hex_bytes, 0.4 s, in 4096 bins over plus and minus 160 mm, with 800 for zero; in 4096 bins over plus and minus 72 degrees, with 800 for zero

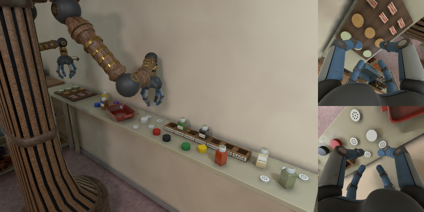R -42 528 1333, 1 100 0, 49 0 87, 61, tips 0 -40 179, 40 0 179, -1 40 179, -40 0 179. L -808 496 1873, 0 100 0, 77 0 -64, 75, tips 0 47 179, 47 0 179, 0 -47 179, -47 0 179. Base. Camera 1531, 0 39 92, 100 -1 0

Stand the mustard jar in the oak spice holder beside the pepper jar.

D5C92E7FE7FE7FE716B088008008008008008008008008008008008008007FC8028008008009DF800800800800800800800800800800800800800800800
